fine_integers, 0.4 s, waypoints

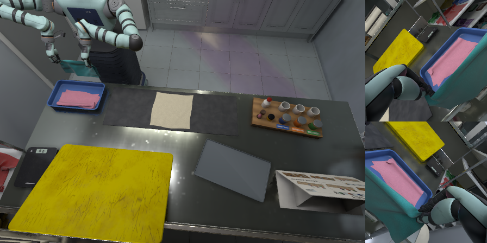R 426 -113 170, -1 1 -100, 100 0 -1, 0, tips 12 33 106, 20 40 105, 4 42 106. L 423 82 166, 1 0 -100, -100 0 -1, 0, tips 8 -49 100, 17 -35 103, 4 -61 104. Base. Camera 1201 717 1055, -44 -3 -90, -9 100 1
42632,-11279,16956,-22215,-22108,4,0,1243,3298,10586,2016,4049,10503,374,4189,10589,42261,8152,16626,-22158,22148,-31,0,846,-4871,10046,1745,-3489,10273,352,-6058,10397,0,0,0

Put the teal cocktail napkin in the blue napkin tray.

42644,-10841,16999,-22235,-22128,51,0,1461,5493,9758,1582,2862,10005,421,3488,10237,42273,8627,16573,-22171,22177,-70,0,1478,-5856,9590,1615,-2552,9787,353,-5961,10330,6,53,1
